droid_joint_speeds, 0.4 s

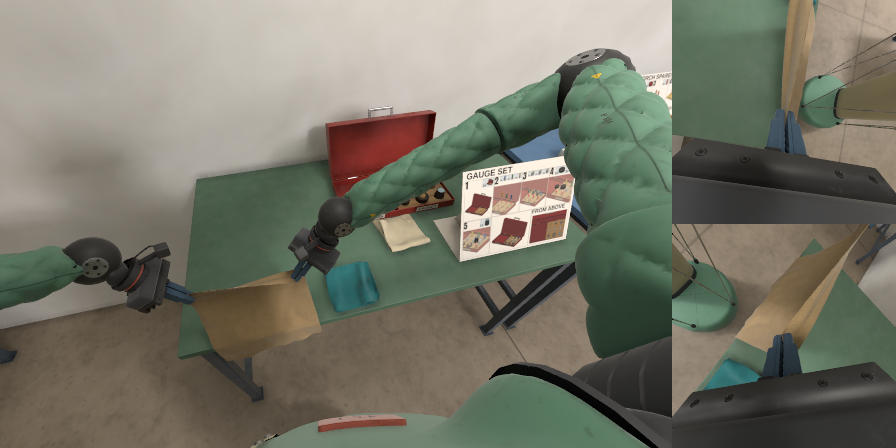R joints 92 40 -124 128 -106 32 126, 520 -14 170, -6 53 -85, 61 69 38, 2. L joints 85 71 -115 129 92 -45 -39, 521 248 173, -5 -50 -87, -100 0 6, 2. Torso joints 888. Base. Head -14 49. Camera 139 -16 794, 63 -16 -76, -25 -97 0

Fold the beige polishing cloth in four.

[0.00, -0.08, -0.02, -0.28, 0.17, -0.11, -0.30, 1.00, -0.02, -0.17, 0.03, -0.29, 0.09, 0.09, -0.18, 0.99, 0.000, 0.000, 0.000, 0.000, 0.00, 0.00]
